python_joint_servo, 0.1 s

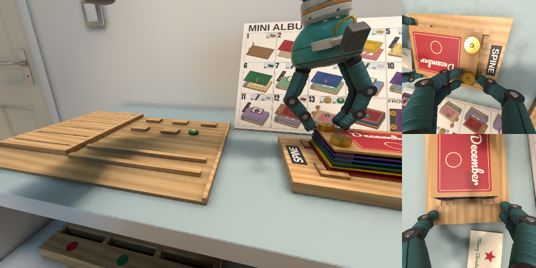R joints 90 58 -69 82 107 -75 25, 553 -149 896, -7 37 -93, 97 25 3, 114, tips 0 -66 145, 12 65 147, -12 65 147. L joints 100 42 -68 86 90 -81 -7, 540 14 933, 7 -21 -98, -29 93 -22, 29, tips 0 23 145, 12 -22 146, -12 -22 147. Torso joints 441. Base. Head 30 21. Camera 184 47 1019, 81 47 -36, 50 -87 0
right.servo_j([1.577, 1.018, -1.198, 1.423, 1.868, -1.312, 0.430])
right.gripper.move(0.114)
right.move_thumb(0.000, -0.066, 0.145)
right.move_index(0.012, 0.065, 0.147)
right.move_middle(-0.012, 0.065, 0.147)
left.servo_j([1.744, 0.725, -1.190, 1.502, 1.572, -1.412, -0.121])
left.gripper.move(0.029)
left.move_thumb(0.000, 0.023, 0.145)
left.move_index(0.012, -0.022, 0.146)
left.move_middle(-0.012, -0.022, 0.147)
torso.move(0.441)
base.move(0.000, 0.000, 0.000)
head.move(0.523, 0.365)

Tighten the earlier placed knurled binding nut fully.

right.servo_j([1.570, 1.021, -1.200, 1.433, 1.857, -1.298, 0.430])
right.gripper.move(0.112)
right.move_thumb(0.000, -0.063, 0.146)
left.servo_j([1.745, 0.729, -1.195, 1.527, 1.542, -1.406, 0.034])
left.gripper.move(0.028)
left.move_index(0.012, -0.023, 0.146)
left.move_middle(-0.012, -0.023, 0.147)
head.move(0.524, 0.364)
